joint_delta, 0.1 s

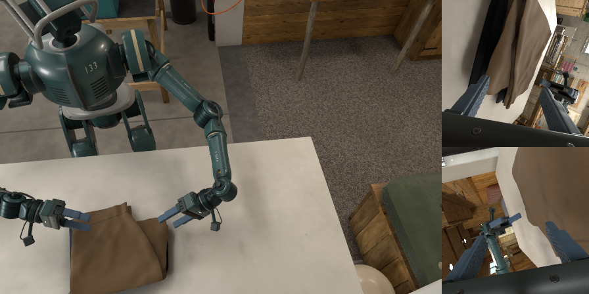R joints 67 49 -80 100 -58 21 40, 538 -52 145, 38 87 -32, -14 -28 -95, 84. L joints 59 37 -50 55 -60 80 7, 586 189 101, 5 -88 -46, 3 -46 89, 73. Torso joints 349. Base. Camera 1024 226 1086, -55 17 -82, 29 96 0

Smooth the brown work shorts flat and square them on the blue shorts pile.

R556488407548428421601500 L488496505488506496482497 B500500500
